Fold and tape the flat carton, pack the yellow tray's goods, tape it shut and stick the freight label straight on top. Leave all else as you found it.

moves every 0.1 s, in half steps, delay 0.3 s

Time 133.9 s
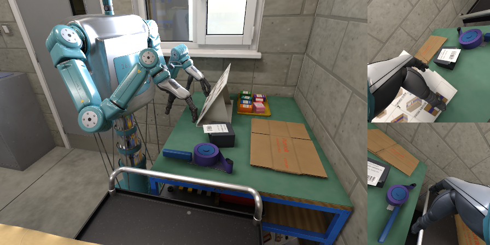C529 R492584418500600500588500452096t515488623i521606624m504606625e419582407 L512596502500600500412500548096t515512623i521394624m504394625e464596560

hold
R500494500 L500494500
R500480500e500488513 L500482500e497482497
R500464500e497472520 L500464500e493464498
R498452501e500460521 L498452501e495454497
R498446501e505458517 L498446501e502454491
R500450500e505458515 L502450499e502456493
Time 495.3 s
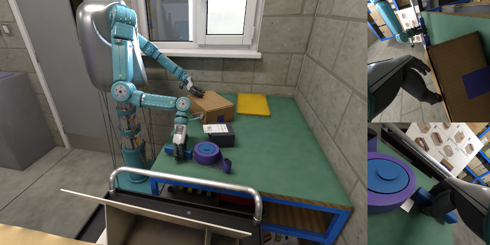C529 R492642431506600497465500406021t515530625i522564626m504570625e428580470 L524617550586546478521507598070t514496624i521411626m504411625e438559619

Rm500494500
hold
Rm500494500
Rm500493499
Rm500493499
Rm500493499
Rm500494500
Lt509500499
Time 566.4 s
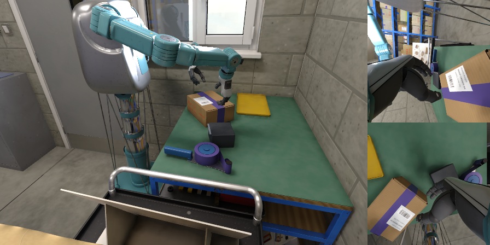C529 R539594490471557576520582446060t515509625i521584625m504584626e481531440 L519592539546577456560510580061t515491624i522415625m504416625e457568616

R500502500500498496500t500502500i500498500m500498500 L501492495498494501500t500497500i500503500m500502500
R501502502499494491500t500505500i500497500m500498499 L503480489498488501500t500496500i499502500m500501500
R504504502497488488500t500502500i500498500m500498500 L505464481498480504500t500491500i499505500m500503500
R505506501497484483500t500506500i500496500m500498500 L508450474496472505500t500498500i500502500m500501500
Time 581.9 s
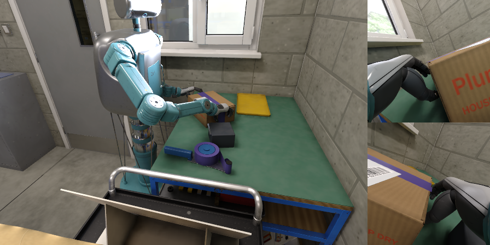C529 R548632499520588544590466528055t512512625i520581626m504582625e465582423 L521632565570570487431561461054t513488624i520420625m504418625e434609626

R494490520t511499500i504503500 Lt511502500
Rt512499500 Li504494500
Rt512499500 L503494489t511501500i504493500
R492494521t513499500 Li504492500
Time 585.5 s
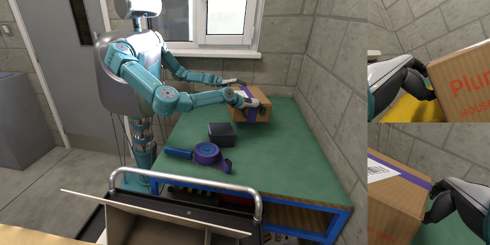C529 R583617476535588531594466489056t514511624i521583625m504582625e478576431 L585617548558571460421561492050t510484624i518419625m504419625e487603620

R521494478506508497500i502499500 L534500433499514499500e539484450
R514498474504506499500 L524502429497514497500
R505500468504506499500 L513504423497514497500
R499504463503506497500t515505500 L504508419499514499500
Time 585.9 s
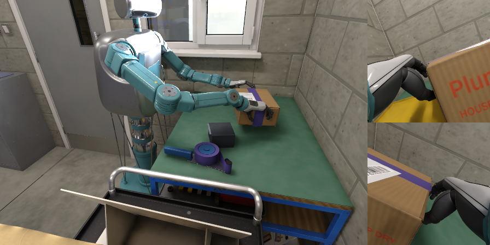C529 R588618468538588529593466482056t514511624i521583625m504582625e480575432 L596617538555571456420561497050t510484624i518419625m504419625e497600611

R497506462503506497500 L500508418499514499500
R497506465506506497500i501499500 L497510421499512499500
R495510472506504497500 L494512426496510498500
R494512479506504497500 L491516435496510498500
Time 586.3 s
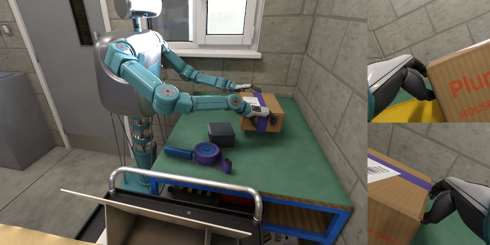C529 R588620456539588526591466478056t515511624i521582625m504582625e478574430 L600620527553571453421561502051t510484624i518419625m504419625e501598601

R495516488t514506499 L488520446499510499500
R497516497 L486520456
R500516506503500497500 L486520464
R502510511t514507500 L487516468
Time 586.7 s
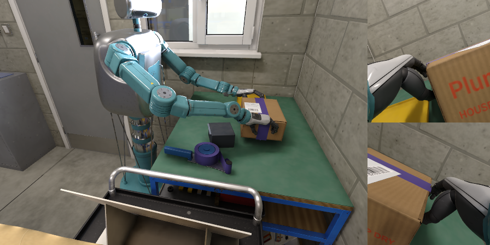C529 R586624447540588525590466474056t515511624i521582625m504582625e475575427 L601624516551570450421561505051t509484624i518418625m504419625e502598589

R505504517i502499501 L488508476
R505498520 L489502480
Rt513507499 L491498481
hold
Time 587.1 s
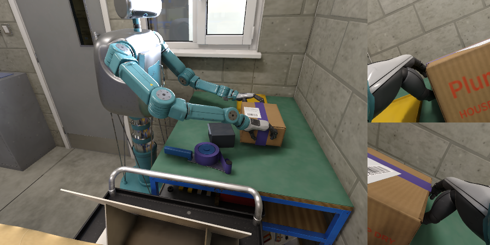C529 R585629443540588524590466474056t515511624i521582625m504582625e474576427 L600629513551571450421561506051t510484624i518418625m504419625e500599582

Ri502498500
Ri502498499
hold
R506494521 L491498481
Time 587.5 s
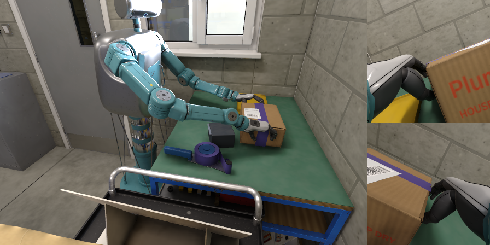C529 R585630444540588525590466473055t515512624i521582626m504582625e474577428 L600630513551571451421561506051t510484624i518418625m504419625e499599581

R508498520t512506500 L492502480
R508502520 L492506480
R508502523 L491506481
R506502521 L491506481
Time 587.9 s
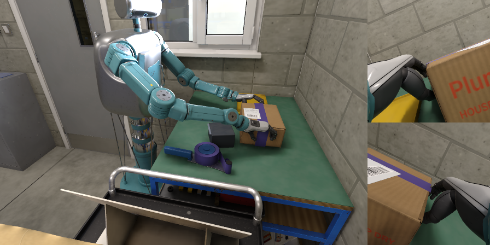C529 R585630444540588525590466473055t515512624i521582625m504582625e474577428 L600630513551571450421561506051t510484624i518419625m504419625e499599581

R506502521 L489504480
L492502480
Rt511506499
hold
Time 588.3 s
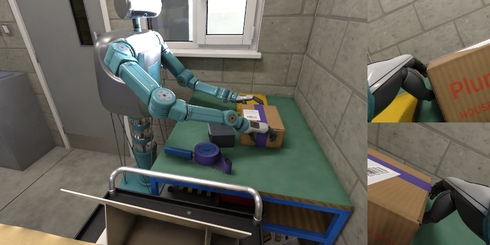C529 R585632443541588525590466473055t515512625i521582625m504582625e475578429 L599632513551570450421561506051t510484624i518418624m504419625e498600578

hold
R505498512t511505500i502498501 L496500490
R504498502 L497500500
R500498489 L501500513
R498498477i500499500 L503498524
R497496473t505503500i499501500 L506498530
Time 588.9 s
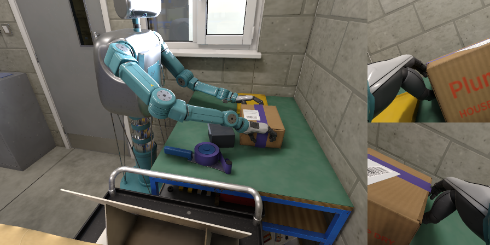C529 R585632443541588525590466473055t515512624i521582625m504582625e475578429 L599632513551570450421561506051t510484624i518417625m504419625e498600579

R495498474t496499500 L506500527t501502500i500499501m500499500
R496500484t492496500i499502499
Rt492496500 L501500504
R499500499t495497500i499501500
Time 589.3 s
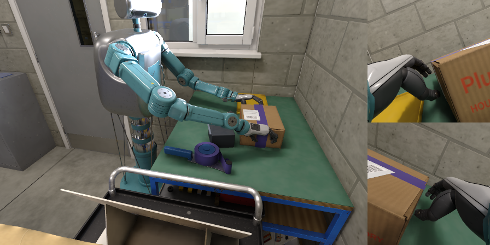C529 R584632440541587527590465474049t525516624i522580626m504582625e475575427 L600632517550570449421561507053t515487625i521419625m504419625e499600584

hold
R500498500t499503500i500497500m500497500 L499498501
R497486500t499505500i500495500m500495500 L497486503
R492470497i500495500m500495500 L493468507e514490544
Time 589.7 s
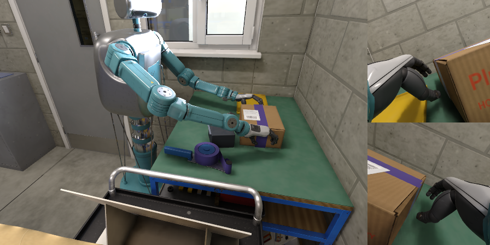C529 R584632438541587527590466473054t516513624i521582625m504582625e475574426 L600632519550570449421561507055t515488625i521418626m504418625e499600585

R482446495t500504500i500495500m500495500 L487442512499500499500e520482569
R475428493t500504500i500497500m500499500 L475428520e517482580
R472430485503502497500t501514498i500491499m500496499 L457430524494496500500e496496578
R472448479504502496500t500501500i500499500m500499500 L440442529490492498500
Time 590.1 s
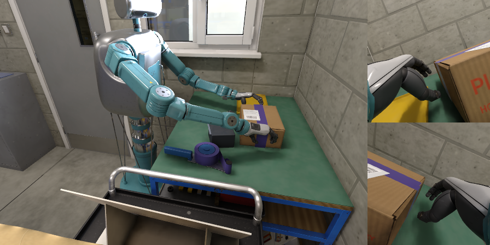C529 R583629437541587527590466473046t515516624i521578625m504578625e473573424 L600629520550570449421561507055t515488625i521418626m504418625e500599590

R473476471507504493500 L424460533486488497500
R474492467509504492500 L412472538483486494500
R474502464507504490500 L407478540481484491500
R477500464507504490500 L405478542481482491500e401546526
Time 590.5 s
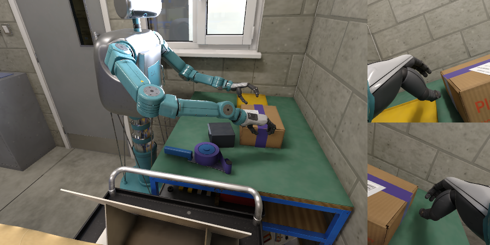C529 R578616434543586527589465472032t516525624i521571625m504574625e465569416 L591615525552567448422562502055t515488625i521418626m504418625e499599606

R476502465507504490500 L405478542481482491500e402538520
R477502464509506489500 L408478542479482492500e398534513
R476504462509506489500 L408480542479482492500e392530507
R476502462507504490500 L407480540482480492500e389520504
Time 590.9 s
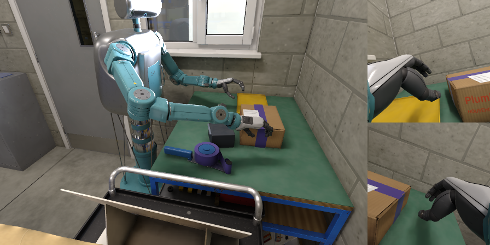C529 R573614427549582530586461467039t515520624i521574625m504575625e458570412 L572609533561558446426565486055t515488625i521418626m504418625e481609613

R476502462507504490500 L407482540482480492500e388512503
R476502465507506490500 L407480540481482491500e388504503
R476502465507506490500 L409482538481482491500e394496503
R479500468507504490500 L415482535482482492500
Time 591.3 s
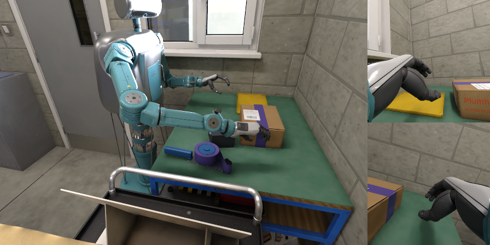C529 R568615419556576533581456461040t515520624i521574625m504575625e451572410 L552604542571547447432565467055t515488625i521418626m504418625e459614616

R485502475506502495500 L435488527487486495500
R491502484504502496500 L460494518492492497500
R497502491 L483498508
hold
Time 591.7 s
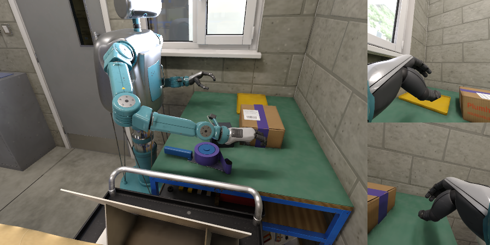C529 R563614412563570535577453456040t515520624i521574625m504575625e446574409 L534599550579536451441563450055t515488625i521418626m504418625e438613618

R500500500
hold
L500500500
R499500499 B500500501
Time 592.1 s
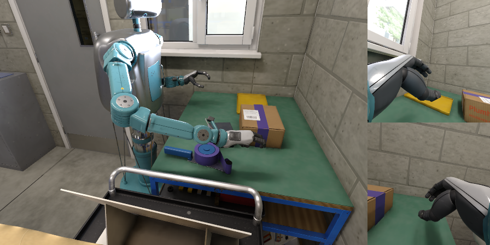C529 R562615410564568536575453454040t515520624i521574625m504575625e445574409 L528598552581533452443562446055t515488625i521418626m504418625e432612618

R496500496500502500500 B500499503
R492500494 B499497506
R488500492500504500500 B499496508
R484500488500504500500 B499496510
R482502486500506500500 B499495512
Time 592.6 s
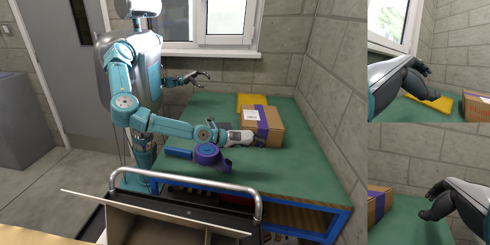C529 R562615410564568536575453454040t515520624i521574625m504575625e444574408 L528598553582533453444562445055t515488625i521418626m504418625e431612618

R480500483500506500500 B499494514
R477500483500506500500 B499493516
R475500479500508500500 B498493517
R472500479500508500500 B498492519
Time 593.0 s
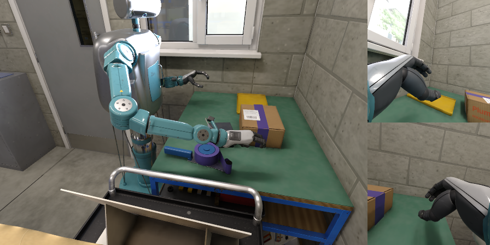C529 R562615410564568535575453454040t515520624i521574625m504575625e444576407 L527598554583533455445562444055t515488625i521418626m504418625e428612617

R470500478500508500500 B498492520
R469500476500508500500 B499491521
R466502475500508500500 B498491522
R467500475500510500500 B498490523
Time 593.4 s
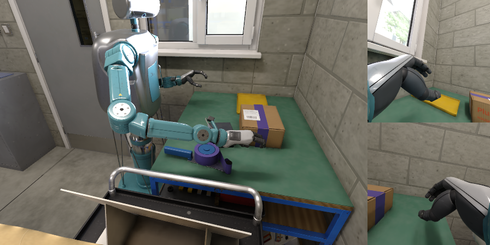C529 R562615410564568536575453454040t515520624i521574625m504575625e443579405 L524598557586533460449562441055t515488625i521418626m504418625e423612614

R466500475500510500500 B498490523
R463500474500510500500 B498490523
R465500472500510500500 B498491524
R465500475500510500500 B498491524
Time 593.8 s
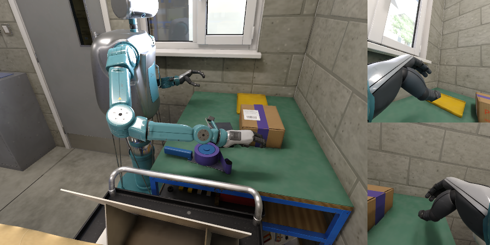C529 R562615410564568536575453454040t515520624i521574625m504575625e442582403 L521598559588533466453562437055t515488625i521418626m504418625e416612610

R467500476500510500500 B498490523
R467502475500508500500 B498490522
R469502476500508500500 B498491521
R471500479500508500500 B499492520
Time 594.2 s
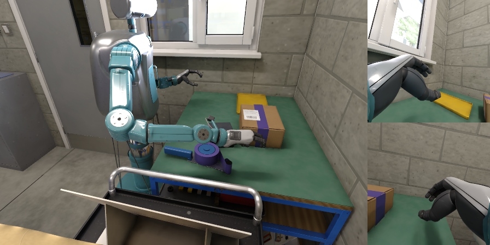C529 R562615411564568536575453454040t515520624i521574625m504575625e442585401 L517598563590533472457562434055t515488625i521418626m504418625e409612605

R472500481500508500500 B499492519
R475500481500508500500 B498493517
R476500483500506500500 B498494515
R480498485500506500500 B499494514
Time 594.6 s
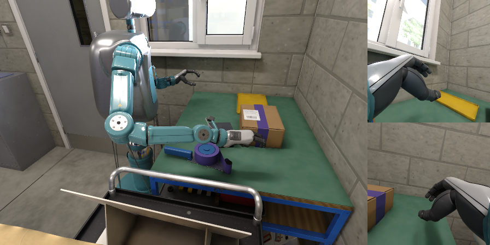C529 R562615410564568536576453455040t515520624i521574625m504575625e442587399 L514598565592533478462562431055t515488625i521418626m504418625e403612600

R484500488 B499495512
R486502489500504500500 B499496510
R488500492 B499497508
R491500495500502500500 B500497506
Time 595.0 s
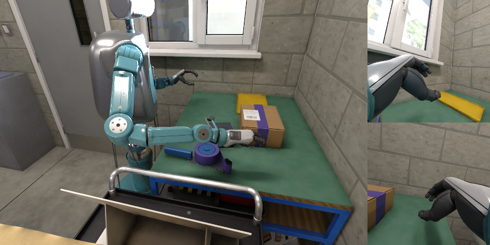C529 R562615411564568536576453454040t515520624i521574625m504575625e441588399 L512598566593533482465562430055t515488625i521418626m504418625e399612596

R497500497500502500500
hold
hold
hold
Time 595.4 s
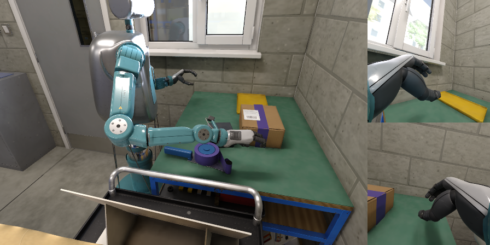C529 R562615411564568536576453455040t515520624i521574625m504575625e442589398 L511598567593533484466562429055t515488625i521418626m504418625e397612594

R500496500 L500496500e495496493
R500486500e498488501 L500486500e491488482
R500472500e498476501 L498472501e486476476
R500460500e498466501 L498460501e485466474
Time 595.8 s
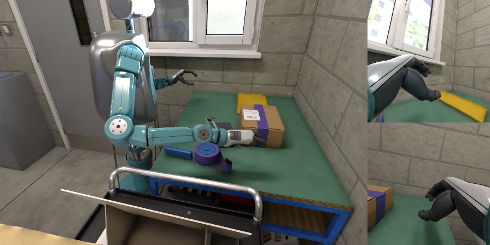C529 R562615410564568536575453454040t515520624i521574625m504575625e441589398 L511598567593533484466562429055t515488625i521418626m504418625e397612594

R499452498e497458499 L500452500e489462472
R500446500e499456498 L500446500e491460471
R500452500e499458498 L499452498e491460478
R500458500e500460500 L500458500e493460483
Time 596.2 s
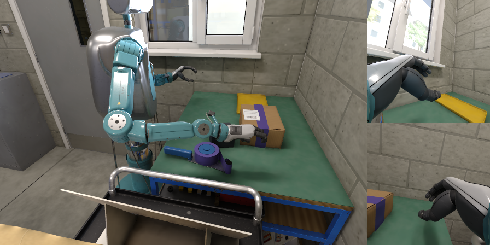C529 R562608410564568536575453454040t515520624i521574625m504575625e441584398 L511591567593533484466562429055t515488625i521418626m504418625e395608590

R500460500e498460501 L500460500e494460485
R500458500e498460501 L500458500e493460483
R500460500e498460501 L500460500e494460485
R500460500e500460500 L500460500e494460485
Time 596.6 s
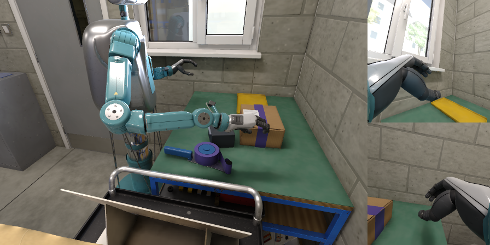C529 R562598410564568536575453454040t515520624i521574625m504575625e441575398 L511581567593533484466562429055t515488625i521418626m504418625e393599585

R500460500e500460500 L500460500e494460485
R500460500e500460500 L500458500e493460483
R500460500e500460500 L500460500e495460483
R500458500e500460500 L500460500e495460483
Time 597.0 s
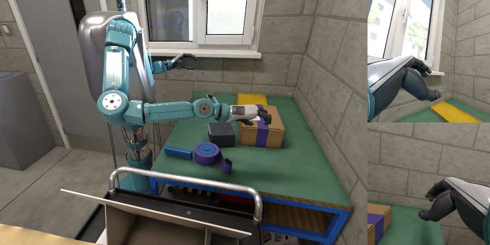C529 R562589410564568536575453454040t515520624i521574625m504575625e441567398 L511572567593533484466562429055t515488625i521418626m504418625e392591581

R500460500e500460500 L500460500e495458483
R500460500e500460500 L501458502e494458479
R500462500e501460502 L500460500e493458477
R500468500e501462504 L500468500e492456475
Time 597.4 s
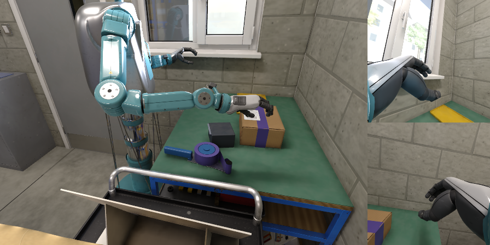C529 R562580410564568536575453454040t515520624i521574625m504575625e441558398 L511563567593533484466562429055t515488625i521418626m504418625e391582578

R500478500e500470504 L500480500e491460473
Le492478475
L500498500
hold
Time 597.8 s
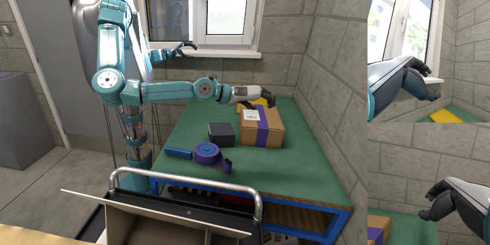C529 R562573410564568536575453455040t515520624i521574625m504575625e441550398 L511556567593533484466562429055t515488625i521418626m504418625e389573573

hold
hold
R489496489503504501500
R477492475506508504500e476506505
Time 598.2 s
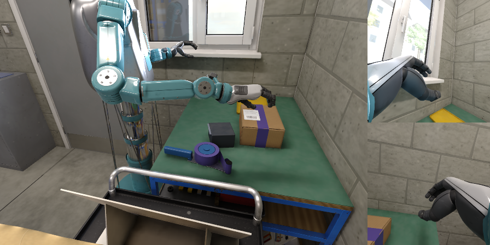C529 R562572410564568536575453454040t515520624i521574625m504575625e441548399 L511555567593533484466562429055t515488625i521418626m504418625e388571570

R458488454513516510500e459512510
R443484439518522512500e446506505
R432484428520526513500e440494496
R428482423520526513500e441486493
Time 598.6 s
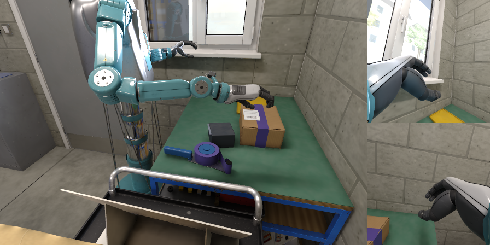C529 R559571407564568535574456450040t515520624i521574625m504575625e439549399 L511555567593533484466562429055t515488625i521418626m504418625e388570570

R427484420521528515500
R427490420523528514500
R427494421523528514500
R427496421521528515500
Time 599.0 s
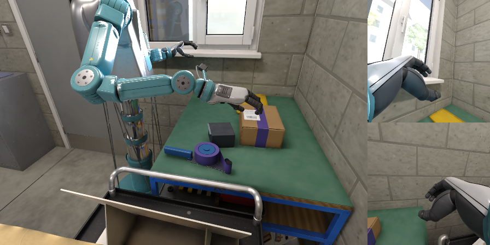C529 R545568391564569534567472431040t515520624i521574625m504575625e427548399 L511555567593533484466562429055t515488625i521418626m504418625e388570570

R427500420521528515500
R427502420521528515500
R427504420521528515500
R427504420521528515500
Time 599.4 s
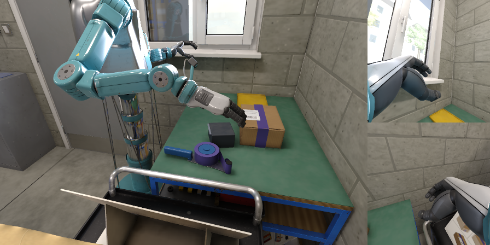C529 R529567374563571532553491416040t515520624i521574625m504575625e416544398 L511555567593533484466562429055t515488625i521418626m504418625e388570570

R427504420521528515500
R428504419521528515500
R428506419521528515500
R427508420521528515500
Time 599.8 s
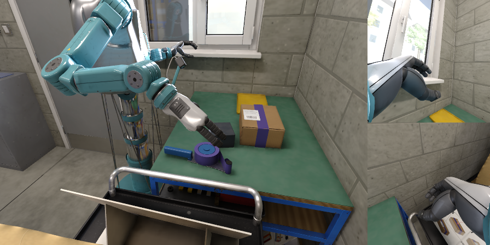C529 R513567357562572531535510407040t515520624i521574625m504575625e410539397 L511555567593533484466562429055t515488625i521418626m504418625e388570570

R427512421521528515500
R427516421521528515500
R429520421519528516500
R430524423519526516500
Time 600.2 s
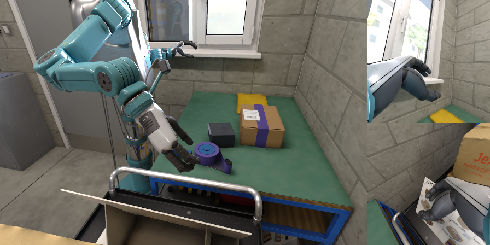C529 R498569340560574531514528405040t515520624i521574625m504575625e408534395 L511555567593533484466562429055t515488625i521418626m504418625e388570570

R433524426519526514500
R437524430519524514500
R452518446513520512500
R469512467507512508500
